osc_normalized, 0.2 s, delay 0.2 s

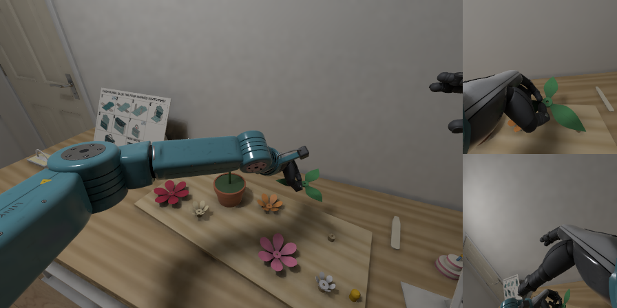R 502 -211 457, 26 97 -3, 94 -24 23, 96, tips 15 -12 123, 21 106 124, 4 106 125. L 627 -66 174, 0 -60 -80, -100 -5 4, 2, tips 18 -34 107, 19 -56 108, 6 -45 64. Base. Camera 168 20 550, 82 19 -54, 22 -97 0

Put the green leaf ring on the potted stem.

[0.000, 0.000, 0.000, 0.000, 0.000, 0.000, -1.00, 0.000, 0.000, 0.000, 0.000, 0.000, 0.000, 0.000, 0.000, 0.000, 0.070, 0.211, 0.087, 0.022, 0.012, 0.179, 1.00, 0.000, 0.000, 0.000, 0.000, 0.000, 0.000, 0.000, 0.000, 0.000, 0.000, 0.000, 0.000]
